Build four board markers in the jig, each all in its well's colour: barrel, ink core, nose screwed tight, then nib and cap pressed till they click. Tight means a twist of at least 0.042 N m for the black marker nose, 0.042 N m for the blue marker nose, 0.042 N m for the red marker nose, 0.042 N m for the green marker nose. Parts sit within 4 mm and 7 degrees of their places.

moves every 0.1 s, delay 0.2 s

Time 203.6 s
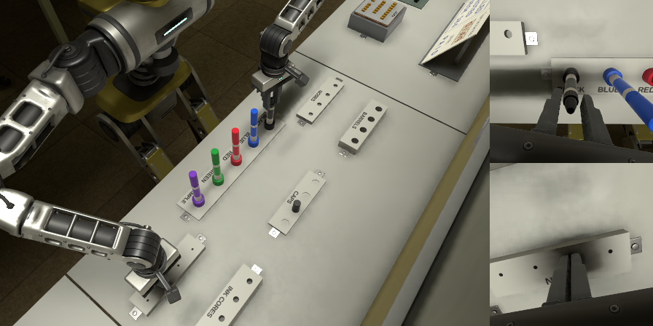C556 R456722311500600500439500421003e392637324 L522701430500600500438500421026e559626488

L500500500500445500500
L500500500500445500500e500500499
L500500500500445500500
L500500500500445500500
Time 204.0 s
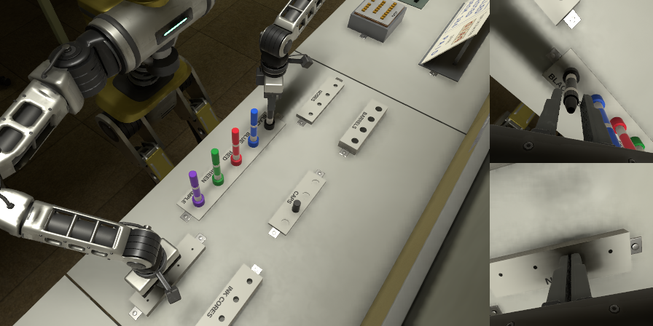C556 R456722311500600500439500421003e392637324 L522701430500600500517500401026e559627488

L500500500500445500500e500502500
L500499500500445500500
L500500500500445500500
L500500500500445500500e500501500
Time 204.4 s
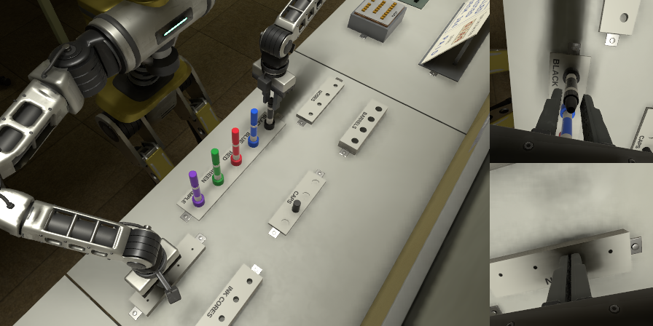C556 R456722311500600500439500421003e392637324 L522701430500600501584500446026e559628488

L500500500500445500500
L500500500500445500500
L500500500500445500500
L500500500500446499500e500499499
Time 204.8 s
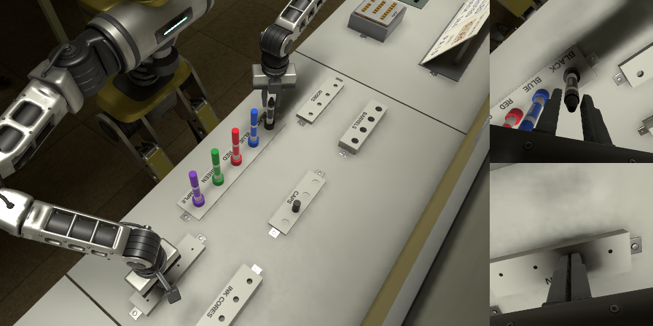C556 R456722311500600500439500421003e392636324 L522701430499600500597500526026e559629489

L500500500500446499500
L500500500500445500500
L500500500500445500500
L500500500500445500500e500501500
